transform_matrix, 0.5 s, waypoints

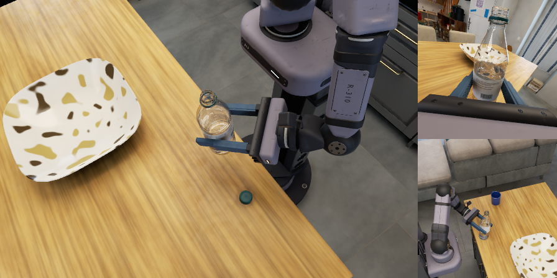R 374 117 127, 60 -75 -28, -74 -65 15, 69. Camera 524 436 706, -20 -44 -88, -84 54 -8
matrix: 0.292 -0.742 0.604 0.374 -0.119 -0.655 -0.747 0.117 0.949 0.146 -0.279 0.127; gripper: 0.069

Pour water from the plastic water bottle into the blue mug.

matrix: 0.551 -0.522 0.651 0.399 0.091 -0.737 -0.669 0.173 0.829 0.428 -0.359 0.113; gripper: 0.059
